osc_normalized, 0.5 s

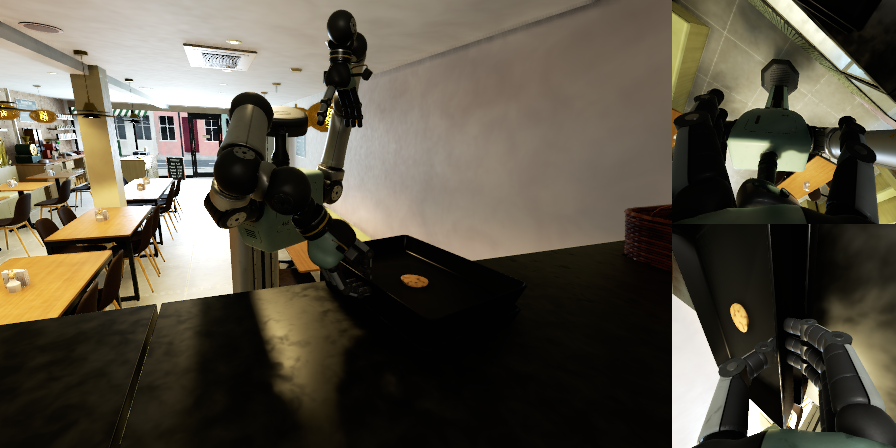R 617 -306 88, 29 56 -78, -25 -74 -62, 0, tips 0 -9 145, 23 8 146, 0 8 146, -23 8 146. L 336 -36 391, 0 0 -100, 0 -100 0, 126, tips 0 76 145, 23 -74 147, 0 -74 147, -23 -74 147. Camera 916 -780 362, -59 76 -28, 78 62 3

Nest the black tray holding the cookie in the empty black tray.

[0.016, 0.011, -0.051, -0.023, 0.017, 0.001, 1.00, 0.000, 0.000, 0.000, 0.000, 0.000, 0.000, 0.000, 0.000, 0.000, 0.000, 0.000, 0.000, -0.002, 0.001, 0.001, 0.000, 0.000, 0.000, -1.00, 0.000, 0.000, 0.000, 0.000, 0.000, 0.000, 0.000, 0.000, 0.000, 0.000, 0.000, 0.000]
